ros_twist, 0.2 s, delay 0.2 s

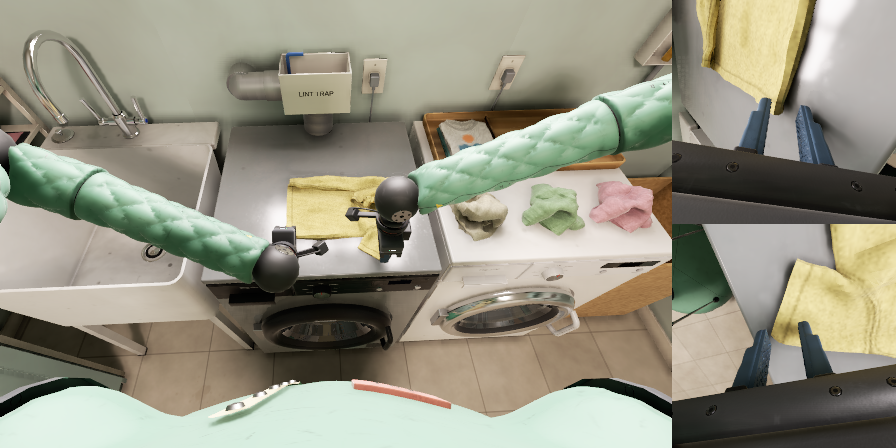R 510 -117 35, 0 0 -100, 100 0 0, 30. L 541 114 31, 71 0 -71, -71 0 -71, 27. Base. Head 0 56. Camera 134 0 724, 55 0 -83, 0 -100 0

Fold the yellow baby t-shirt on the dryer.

right_twist: {linear: {x: 0.006, y: 0.003, z: -0.033}, angular: {x: 0.00, y: 0.00, z: 0.00}}
right_gripper: {position: 0.030}
left_twist: {linear: {x: 0.040, y: 0.003, z: -0.002}, angular: {x: 0.00, y: 0.00, z: 0.00}}
left_gripper: {position: 0.027}
cmd_vel: {linear: {x: 0.000, y: 0.000}, angular: {z: 0.00}}
head: {pan: 0.00, tilt: 0.00}
